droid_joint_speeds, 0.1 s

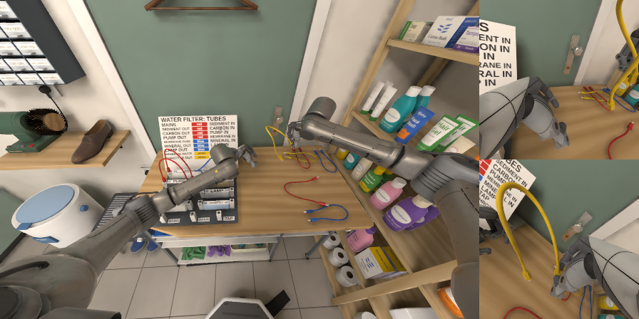R joints 62 51 -59 99 53 -70 49, 741 -204 1072, -6 -3 -100, 98 20 -7, 1, tips 18 38 122, 20 62 123, 7 49 68, -11 47 60. L joints 42 23 -50 89 27 -43 82, 729 -44 976, 4 -71 -70, -100 -5 -1, 20, tips 16 -25 122, 17 -76 123, 7 -47 80, -11 -43 71. Torso joints 831. Base. Head 3 43. Camera 140 4 1534, 72 4 -69, 6 -100 0

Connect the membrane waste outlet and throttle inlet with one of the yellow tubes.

[0.09, -0.02, -0.01, -0.09, 0.18, -0.05, -0.23, 1.00, 0.000, 0.000, 0.000, 0.000, 0.000, 0.000, 0.000, 0.000, 0.000, 0.000, 0.000, 0.000, 0.01, 0.01, -0.06, -0.13, 0.17, 0.19, -0.16, 0.81, 0.000, 0.000, 0.000, 0.000, 0.000, 0.000, 0.000, 0.000, 0.000, 0.000, 0.000, 0.000, 0.001, 0.000, 0.000, 0.00, 0.00, 0.00]
